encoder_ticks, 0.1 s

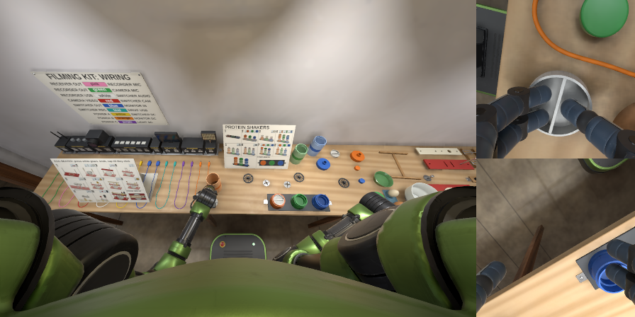R joints 59 -14 125 -34 -89 -126, 190 -521 200, 0 0 -100, 48 88 0, 88, tips 0 -53 145, 12 52 147, -12 52 147. L joints -20 -21 101 -20 -51 -143, 350 150 21, -9 -1 -100, 99 14 -9, 8, tips 0 13 146, 12 -12 147, -12 -13 146. Torso joints 815. Base. Camera 98 -1 955, 51 0 -86, 0 -100 0
2718,1887,3475,1664,1038,613,88,0,-53,145,12,52,147,-12,52,147,1824,1810,3203,1816,1472,418,8,0,13,146,12,-12,147,-12,-13,146,815,0,0,2048

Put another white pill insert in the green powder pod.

2718,1887,3475,1664,1038,613,89,0,-53,145,12,53,147,-12,52,147,1824,1810,3202,1815,1474,419,3,0,8,146,12,-7,147,-12,-9,147,815,0,0,2048
